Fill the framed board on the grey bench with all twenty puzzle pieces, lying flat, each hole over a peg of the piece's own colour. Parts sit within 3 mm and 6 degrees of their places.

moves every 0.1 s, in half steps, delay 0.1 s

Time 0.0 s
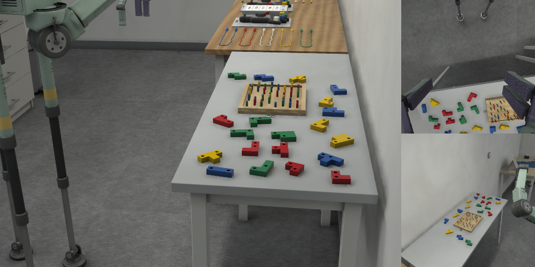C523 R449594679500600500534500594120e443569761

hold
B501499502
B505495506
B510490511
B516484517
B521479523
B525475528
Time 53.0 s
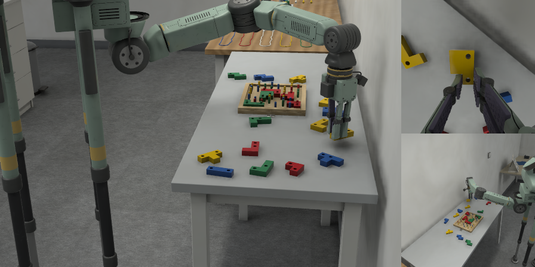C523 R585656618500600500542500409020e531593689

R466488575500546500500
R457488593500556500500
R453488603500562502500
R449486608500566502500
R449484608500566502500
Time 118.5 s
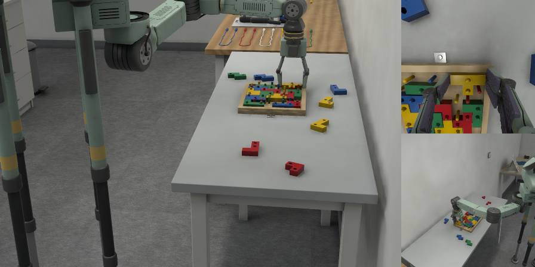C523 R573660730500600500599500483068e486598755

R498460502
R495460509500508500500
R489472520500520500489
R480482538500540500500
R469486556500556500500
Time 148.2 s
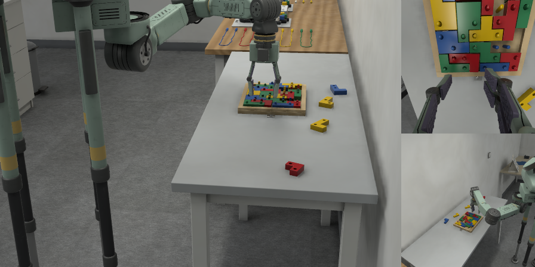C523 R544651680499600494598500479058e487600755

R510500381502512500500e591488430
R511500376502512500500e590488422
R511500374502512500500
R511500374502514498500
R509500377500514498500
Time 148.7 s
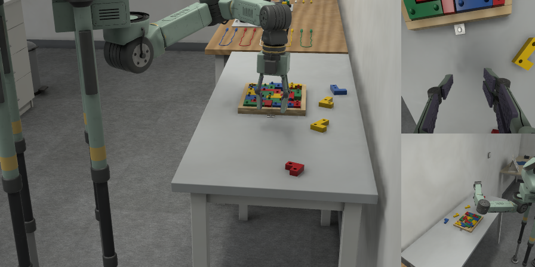C523 R547650648498600497595501468057e510597735

R511500374500514498500
R511500376502512498500e558496389
R511500374502512498500e551502384
R511502376500514498500
R511502374500514498500
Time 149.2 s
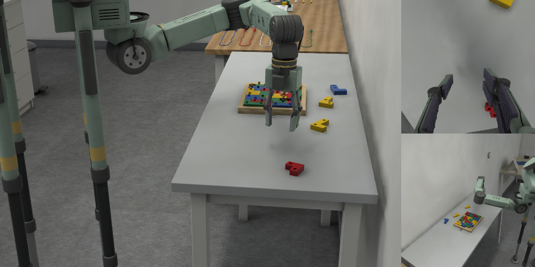C523 R550651615499600499590501457057e527595706

R512502378502512498500
R511508388502512498500
R509512399500512498500
R508512428500508498500
R507508458500504498500
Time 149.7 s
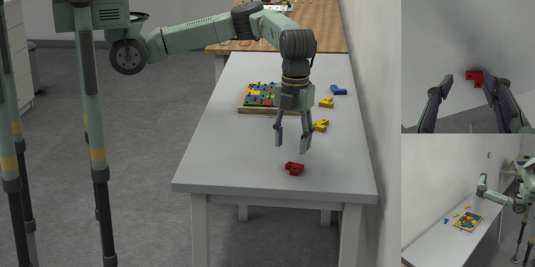C523 R552652585499600500585501447057e532596675

R505504481
hold
hold
hold
hold
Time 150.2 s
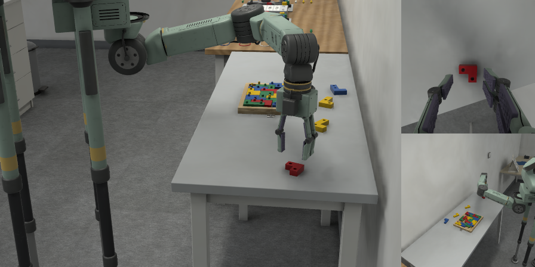C523 R553653581500600500584500446057e532596669

R500520502
R500536502
R500542502
R500534500498500500500
R500522500
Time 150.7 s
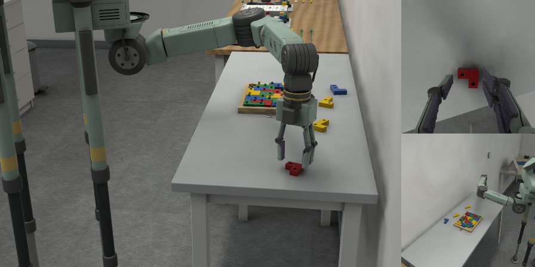C523 R553660582500600500584500446057e533599670

R500512500
hold
hold
R500500500500500498479
hold
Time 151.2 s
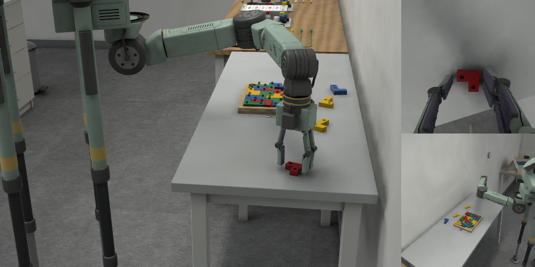C523 R553662582500600499584500446057e533601670

hold
hold
hold
hold
R500498500
R500482500
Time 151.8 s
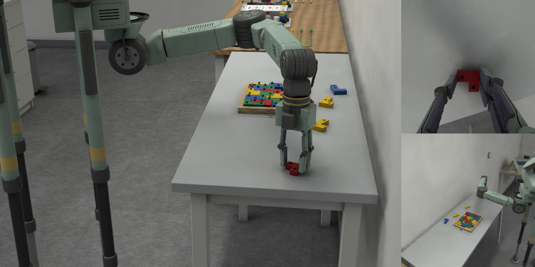C523 R553662582500600499584499446042e533600670

R500466500
R500470500
hold
hold
hold
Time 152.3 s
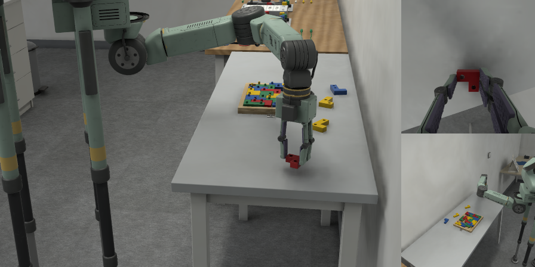C523 R553657582500600499584499446042e533598670

R500494514500504500500
R506488534500508500500
R511486563500516502500e502500559
R515490591500522502500e500506583
R519492612500526500500
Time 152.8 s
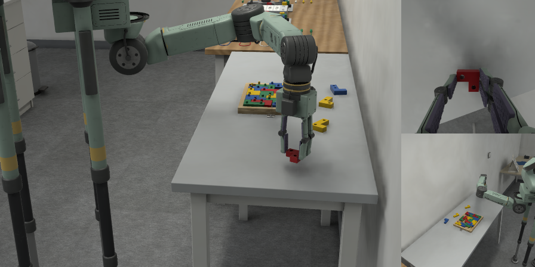C523 R554655589500600499581499441042e533597677

R521494624500530500500
R520492630502532502500
R520492630502530502500
R523490632502532500500
R522490628502532500500
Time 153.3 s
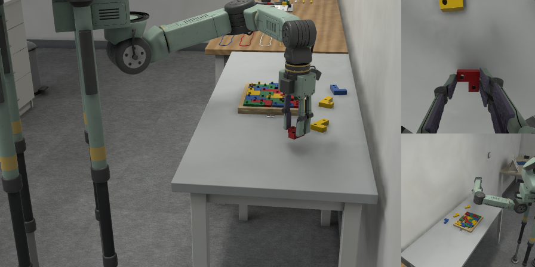C523 R559653621500600499562499422042e528598706

R522490628502530502500
R523488632502530502500e450512588
R522488628500532500500e449516580
R522490630500532500500e446514574
R522494628502532500500e448512564
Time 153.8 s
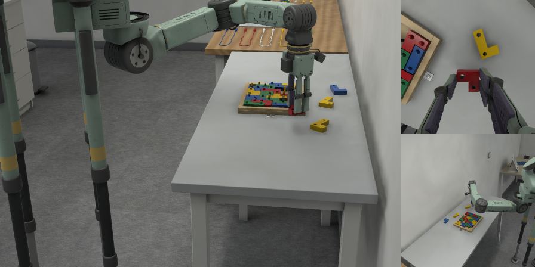C523 R565650656500600499537499407042e515600731

R522498630502532500500
R520502630502532500500
R522502628502530500500
R522500628502532500500
R522502630500532500500
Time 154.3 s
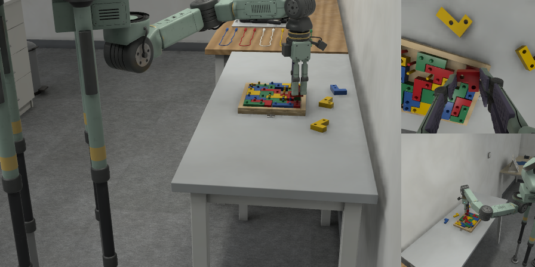C523 R570650690500600500510500400042e501604746

R519506621500530500500
R516510603502524500500
R512510573502518500500
R510508545502512500500
R505504519
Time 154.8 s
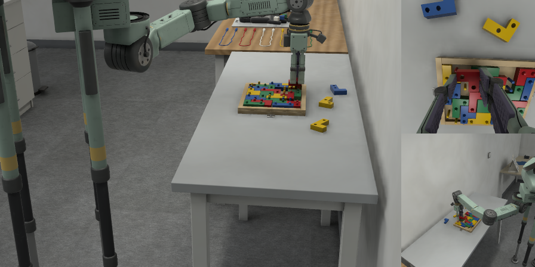C523 R575651717500600500487499401042e493606752

hold
hold
hold
hold
R500502500
R498508500498500498500
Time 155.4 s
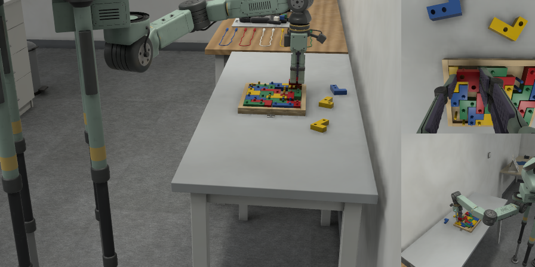C523 R576652721500600500483500401042e492606753

R498512500
R500512500
R500510500
R500510500
R500510500
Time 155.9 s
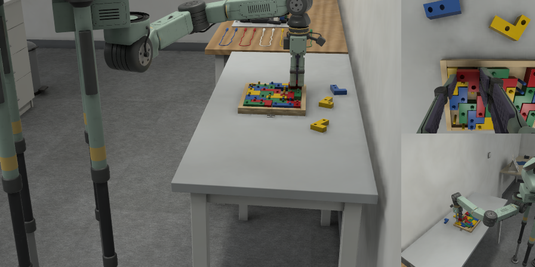C523 R575654721500600499483499401042e492608753

R500508500
R500504500500500500510
R500500500500500500504
R500500500
hold
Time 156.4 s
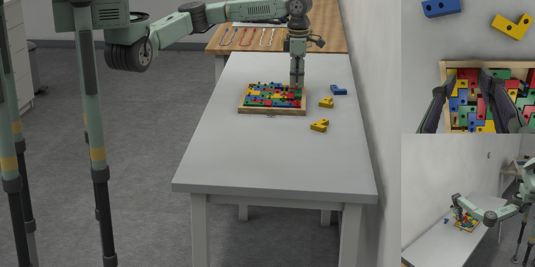C523 R575656721500600499483499401046e492608753

hold
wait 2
R500478500
R502460498
R510468488500506500500
R522494474500514500533
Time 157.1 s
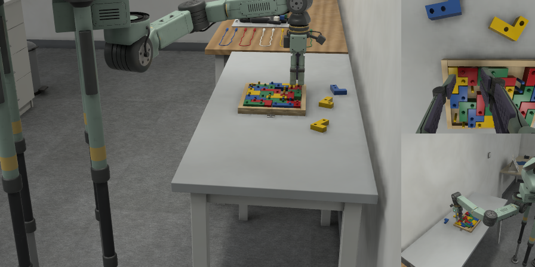C523 R576652721500600499483499401046e492606753

R546508450500526500500
R565510428500538500500
R575512414502544500500
R572512421502542500500
R554508438502532500500
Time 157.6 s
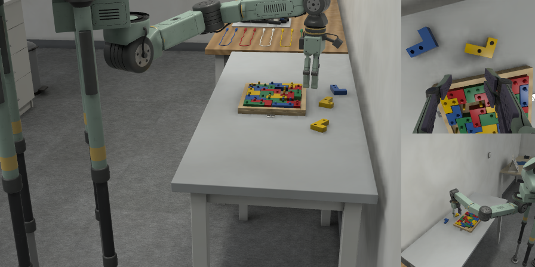C523 R586652709500600499462499407061e506606742

R534506464502520498500
R515502483500510498500
hold
hold
hold
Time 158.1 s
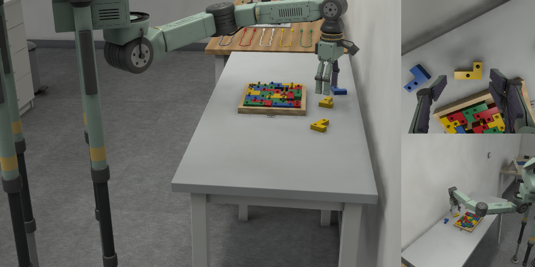C523 R597654698500600500443500418079e515606733

R500518502
R500536502
R500542500500502500500
R500534500e499524504
R500522500
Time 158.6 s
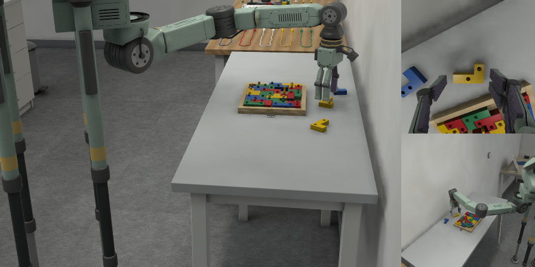C523 R597659698500600500443500418079e514609734

R500512500
hold
hold
R500500500500500498479
hold
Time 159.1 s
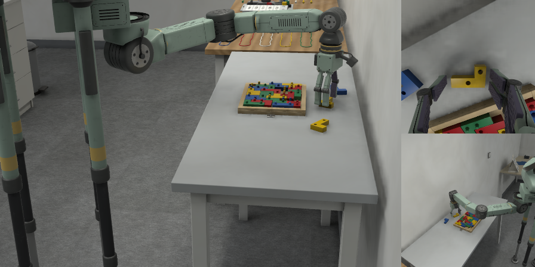C523 R596663698500600500443500418079e514611734

hold
hold
hold
hold
R500496500
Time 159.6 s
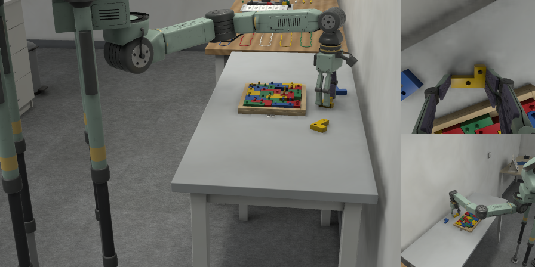C523 R596663698501600500443500418064e514611734

R500480500
R500466500
R500472500
hold
hold
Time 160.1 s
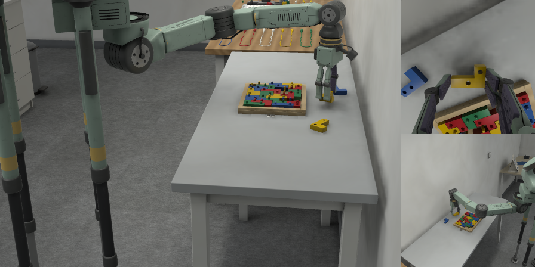C523 R596658698501600500443500418064e514609734

hold
R491484508500506502500
R476468516500514500500
R455462532500528500500
R435472546500542500500
R421484558500552502500
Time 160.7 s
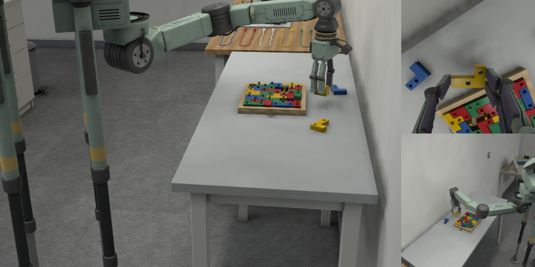C523 R591652701501600500434501425064e510606738

R409490564500558502500e410484570
R406496565500560502500e406482565
R402500567500562502500
R406502567498562502500
R406504567498562502500e398488544
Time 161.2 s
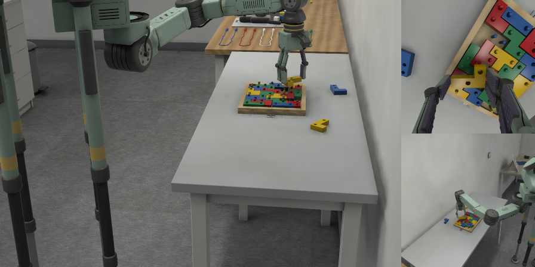C523 R571650716501600501408501462064e487604755

R415506559500556502500e404482533
R424508554500548502500
R446512538500536502500
R466508524500522502500
R484504511500510502500
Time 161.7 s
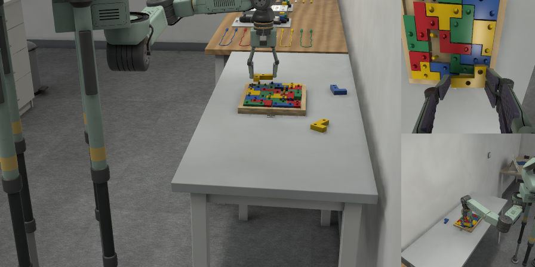C523 R548652732501600500401501513064e464604764

hold
hold
hold
R500502500
R500504500
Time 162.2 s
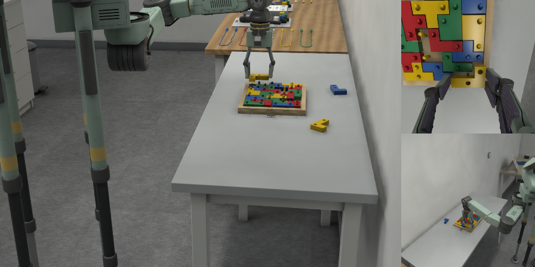C523 R545652733500600500402500518064e462605765

R502506500498500500500
R502506500
R500508500498500500500
R500510500
R500510502
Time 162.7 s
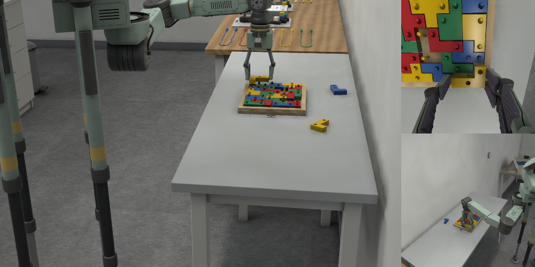C523 R546654733500600499402500518064e462606765

R500510500
R500508500
R500506500
R500504500500500500510
R500502500500500500504
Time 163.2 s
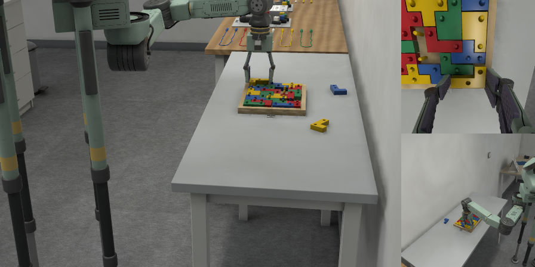C523 R546656733500600499402500518064e462607765

hold
hold
hold
hold
R500478500
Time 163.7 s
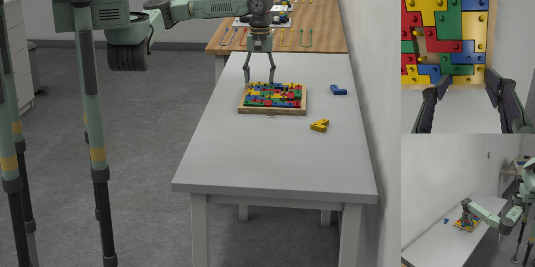C523 R546656733500600499402500518068e462607765

R502460500
R512468498500498500500
R528488497500498500467
R556500495500496500500
R582500492500494500500
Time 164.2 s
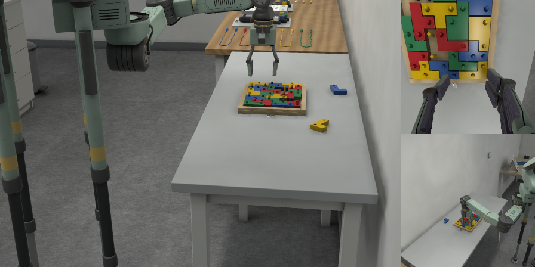C523 R550651733500600499401500517065e464604764

R602500489502492500500
R612500489502490500500
R618500488502490498500
R618500488502490498500
R618502488502490498500
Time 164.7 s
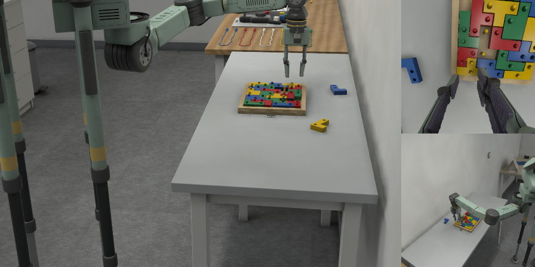C523 R578650730499600499400499509035e489602754

R616504488502490498500
R610508489502492498500
R596512492504492497500
R568512494
R544510497502496498500
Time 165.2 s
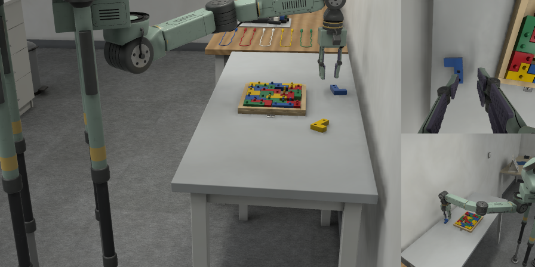C523 R605652728499600499400499501035e514603732

R520506501
hold
hold
hold
R500516500
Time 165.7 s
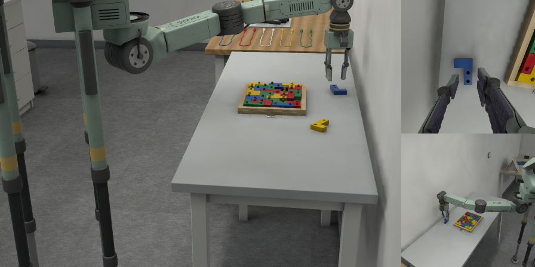C523 R609653728500600500400500500035e519604726

R500534500502500498500
R500542500
R500534500
R500522500
R500512502
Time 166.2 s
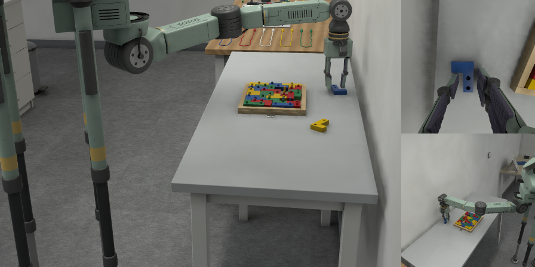C523 R609661727501600501400501500035e518607728

hold
hold
R500500498500500500479
hold
hold
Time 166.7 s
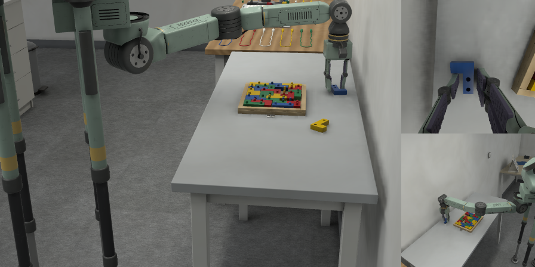C523 R609662727501600501400501500031e518608728

hold
hold
hold
R500496500
R500480500
R500464500
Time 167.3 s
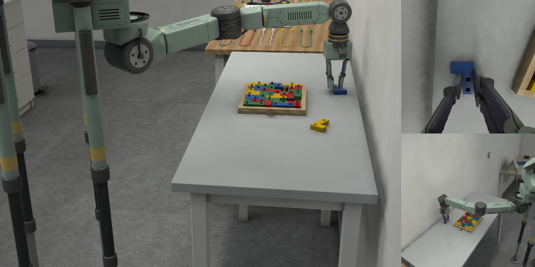C523 R609662727501600501400501500020e518608728

R500470500
hold
hold
hold
hold
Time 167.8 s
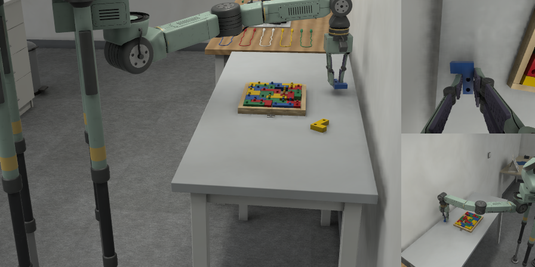C523 R609657727501600501400501500020e518605728

R493494493500492500500
R481486485500482500500
R462470470500464500500
R446462454498450500500
R431468443498438500500
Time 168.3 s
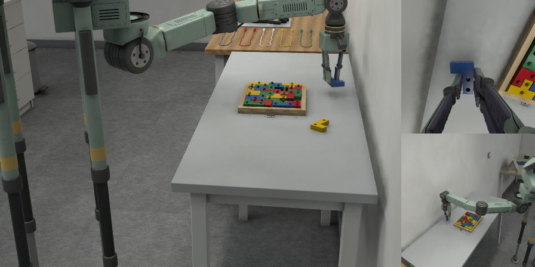C523 R605654724501600501401501485020e515604732

R423482438498428502500
R422494436498426502500
R422498434496426503500
R420500433496424501500e465496530
R422502436498426500500
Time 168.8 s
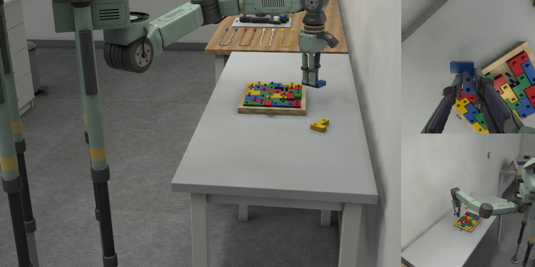C523 R585650708501600501429501430020e503599744

R427508439498430502500
R438510448498440502500
R455510461498456502500
R472508476498472502500
R488504490498488500500
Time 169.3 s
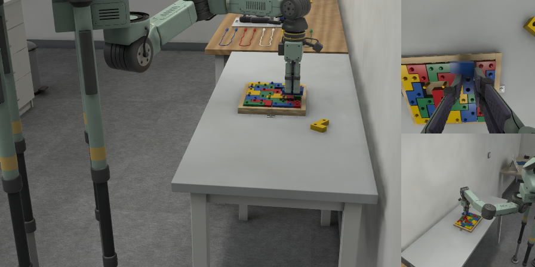C523 R567652693500600501480501402020e496596748

hold
hold
hold
R500502498500500502500
R500506498
R500510500502498502500
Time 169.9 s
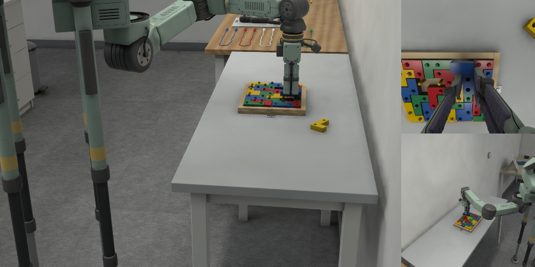C523 R566652692500600500483500402020e496596748

R500510500
R498510500
R498510500
R500510500
hold
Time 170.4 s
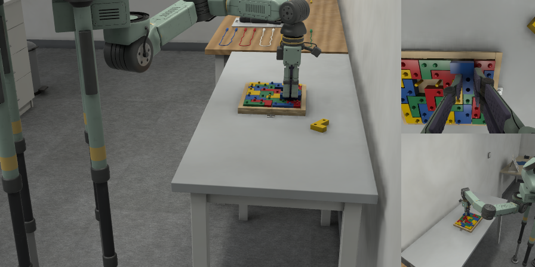C523 R566655692499600501484501401020e496597748

R500502500500500500510
R500500502500500500504
hold
hold
hold
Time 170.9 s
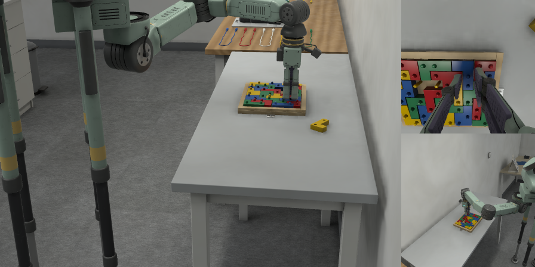C523 R566655692499600501484501401024e496598748

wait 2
R500480498
R502462498500502500500
R504468489500506500500
R508490476500510500540
R519504454500518500540
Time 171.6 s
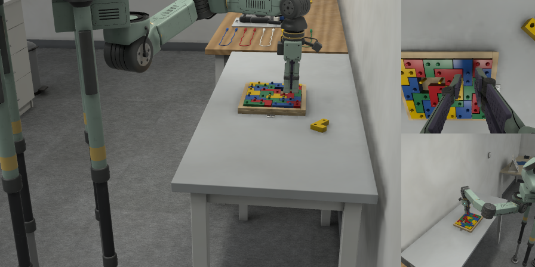C523 R567650691499600501482501402024e497595747

R527508432500528500540
R532508415500536500540
R537508408500540498540
R538508402498542498540
R538508402498540498540
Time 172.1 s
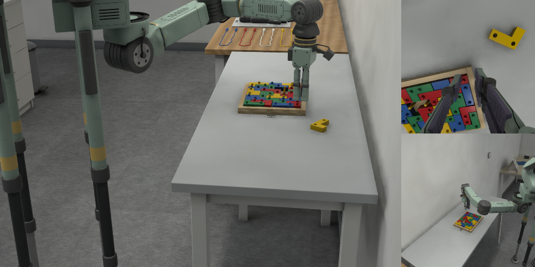C523 R573651676499600501460501408025e510596736

R534508413500536498540
R531508422500534498536
R521506446498524500500
R512502465498514500500
R506500487500506498500
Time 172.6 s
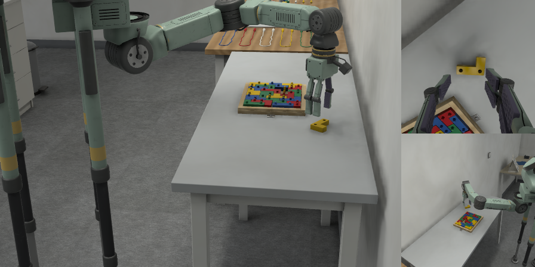C523 R582653653500600500432500427065e522599719

hold
R500500500
hold
R500502500
R500518500
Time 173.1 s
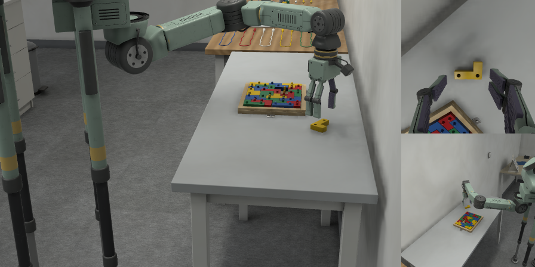C523 R583654650500600500429500430079e523599718

R500534500
R500540500
R500534500
R500522500
R502512500
